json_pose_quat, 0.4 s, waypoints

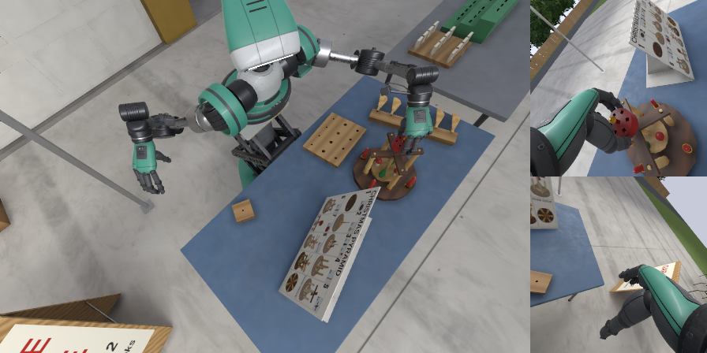R 111 -508 1075, 0 0 -100, 67 -74 0, 96, tips 15 -12 123, 21 106 124, 4 106 125, -13 107 122, -28 104 102. L 607 146 996, 0 0 -100, -71 70 -1, 52, tips 14 -11 124, 24 -79 125, 6 -79 126, -10 -43 56, -22 -42 51. Base. Camera 686 -471 1744, -41 24 -88, 70 70 -13
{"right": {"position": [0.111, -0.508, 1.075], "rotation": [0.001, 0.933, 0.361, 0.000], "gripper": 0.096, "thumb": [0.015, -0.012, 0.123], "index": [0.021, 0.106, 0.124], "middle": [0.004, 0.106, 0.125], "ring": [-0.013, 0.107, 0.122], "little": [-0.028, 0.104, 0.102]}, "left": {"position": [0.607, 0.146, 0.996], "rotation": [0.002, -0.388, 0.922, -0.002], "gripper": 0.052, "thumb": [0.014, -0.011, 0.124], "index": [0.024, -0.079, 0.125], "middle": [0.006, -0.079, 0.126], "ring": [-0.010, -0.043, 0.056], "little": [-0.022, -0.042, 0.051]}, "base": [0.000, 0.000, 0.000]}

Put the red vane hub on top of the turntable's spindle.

{"right": {"rotation": [0.001, 0.930, 0.368, 0.002]}, "left": {"position": [0.607, 0.146, 0.992], "rotation": [0.001, -0.388, 0.922, 0.004], "gripper": 0.038, "thumb": [0.016, -0.027, 0.122], "index": [0.024, -0.071, 0.125], "middle": [0.006, -0.070, 0.123], "little": [-0.021, -0.041, 0.052]}}
